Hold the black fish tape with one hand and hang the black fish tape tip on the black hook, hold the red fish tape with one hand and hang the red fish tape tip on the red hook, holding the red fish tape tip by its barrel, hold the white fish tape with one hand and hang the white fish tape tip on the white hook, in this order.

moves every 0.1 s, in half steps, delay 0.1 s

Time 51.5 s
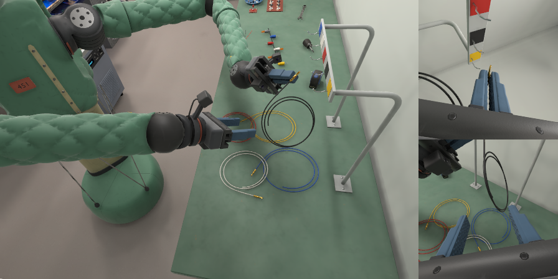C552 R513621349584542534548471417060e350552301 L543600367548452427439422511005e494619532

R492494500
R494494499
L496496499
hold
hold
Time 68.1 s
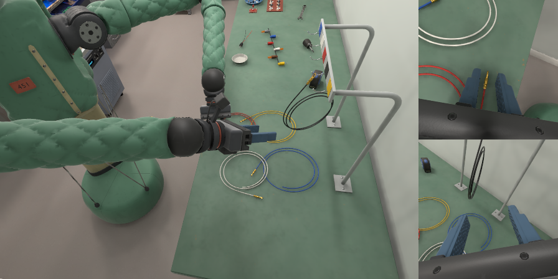C552 R525623345588539529545453424060e358559305 L491686389499577436400500502024e486611547

L494520501
L496510501
hold
hold
L499498502500500500476
hold
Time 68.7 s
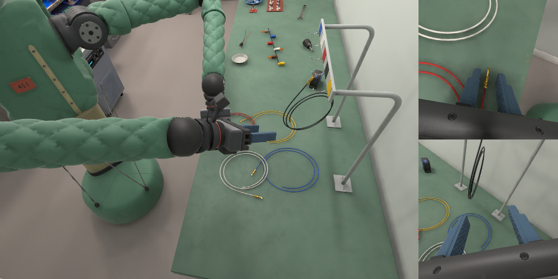C552 R525623345588539529545453424060e358559305 L490690389499577436400501502024e486615547

hold
hold
hold
hold
L500468500498500500500
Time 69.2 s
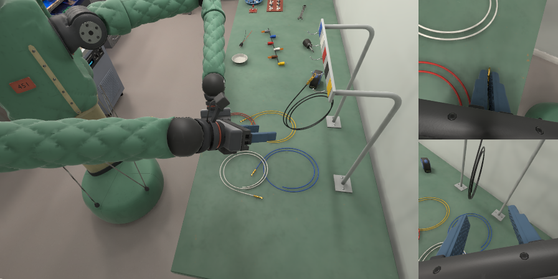C552 R525623345588539529545453424060e358559305 L491690389499577436400500502005e486615547

L502436500494498499500
L507404496480496501500
L511392493466494504500
L513406493466492504500
L511434495470492505500
